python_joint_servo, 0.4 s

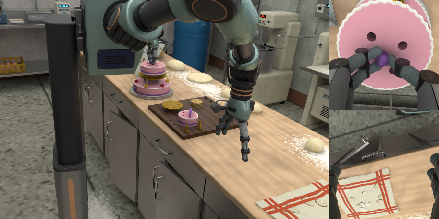R joints -28 119 130 -88 51 137, 360 -358 267, 0 0 -100, 0 100 0, 126, tips 0 -75 146, 12 74 147, -12 74 147. L joints 13 66 58 59 -85 68, 400 732 202, 3 10 -99, 13 -99 -9, 5, tips 0 12 145, 12 -11 146, -12 -10 146. Torso joints 928. Base. Camera -87 -1061 727, 28 87 -41, 96 -28 6
right.servo_j([-0.484, 2.072, 2.277, -1.542, 0.889, 2.393])
right.gripper.move(0.126)
right.move_thumb(0.000, -0.075, 0.146)
right.move_index(0.012, 0.074, 0.147)
right.move_middle(-0.012, 0.074, 0.147)
left.servo_j([0.232, 1.150, 1.005, 1.023, -1.477, 1.190])
left.gripper.move(0.005)
left.move_thumb(0.000, 0.012, 0.145)
left.move_index(0.012, -0.011, 0.146)
left.move_middle(-0.012, -0.010, 0.146)
torso.move(0.928)
base.move(0.000, 0.000, 0.000)

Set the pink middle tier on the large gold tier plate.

right.servo_j([-0.485, 2.073, 2.276, -1.541, 0.888, 2.392])
left.servo_j([0.283, 1.106, 0.954, 0.966, -1.492, 1.157])
left.gripper.move(0.000)
left.move_thumb(0.000, -0.002, 0.138)
left.move_index(0.012, 0.001, 0.141)
left.move_middle(-0.012, -0.001, 0.142)
